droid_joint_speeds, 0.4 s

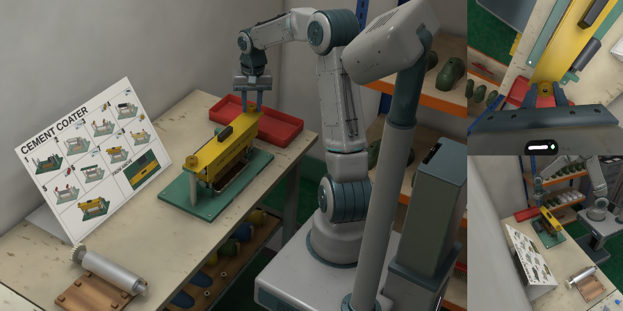R joints 45 25 21 100 -10 57 -149, 496 -242 179, 0 0 -100, 78 62 0, 31. Torso joints 484. Base. Camera -352 1030 1208, 46 -64 -62, -81 -59 1

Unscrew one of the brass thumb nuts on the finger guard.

[-0.23, -0.05, -0.30, 0.01, 0.15, -0.03, 1.25, 0.58, 0.000, 0.000, 0.000, 0.000]
